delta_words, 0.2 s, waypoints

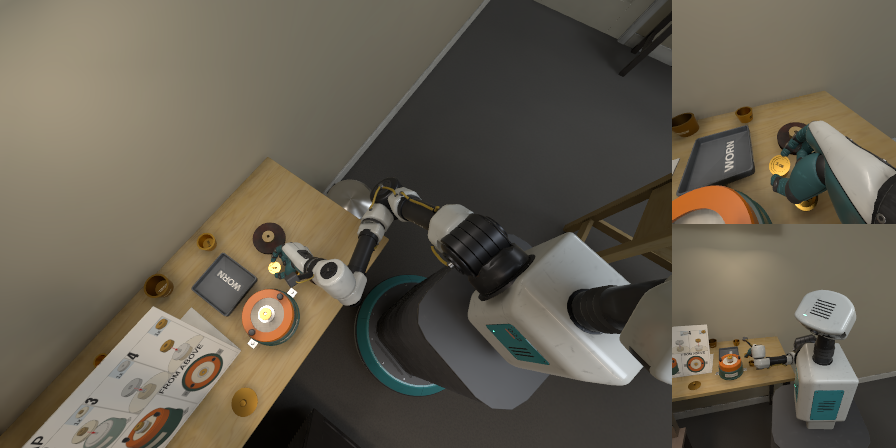R -145 861 193, -61 77 -20, -32 0 95, 16, tips 15 26 124, 15 69 125, 6 45 63, -10 42 56, -22 42 51. Base. Camera 1792, 2 94 35, 100 -2 0

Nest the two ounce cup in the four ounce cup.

R right 46 down 15 away 2 tipaway 0 close 15t501511498i502490498r500500500l501499500 B500500500
